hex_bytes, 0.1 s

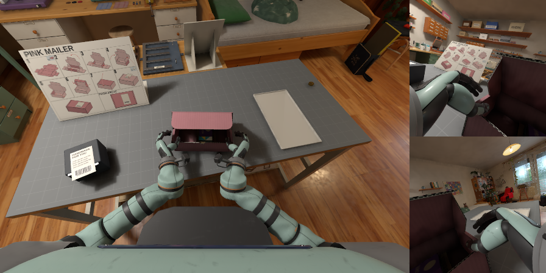R 106 535 346, -33 40 86, 86 -23 44, 26, tips 13 20 104, 18 59 105, 3 59 105. L -121 535 349, 34 39 85, 86 23 -45, 26, tips 12 -20 105, 18 -59 105, 4 -59 105. Base. Head 0 55. Camera 625, 0 84 54, 100 0 0

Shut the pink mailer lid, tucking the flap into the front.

7AA85071F80C7E580CAD18008008008008008008008008007B87CE741800800800AC0800800800800800800800800800800800800800800
